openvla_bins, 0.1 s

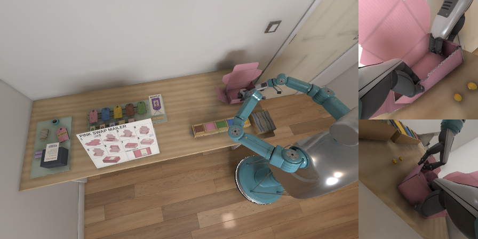R 605 -226 1360, -18 20 96, -97 10 -20, 11, tips 13 46 121, 22 71 125, 4 72 125. L 481 -156 1291, 0 47 88, 20 86 -46, 0, tips 13 -40 124, 17 -51 125, 4 -52 125. Base. Camera 1151, 2 -41 -91

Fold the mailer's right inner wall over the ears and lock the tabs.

128 128 128 128 128 128 0 128 128 128 128 128 128 128 128 128 128 128 128 128 128 128 0 128 128 128 128 128 128 128 128 128 128 128 128
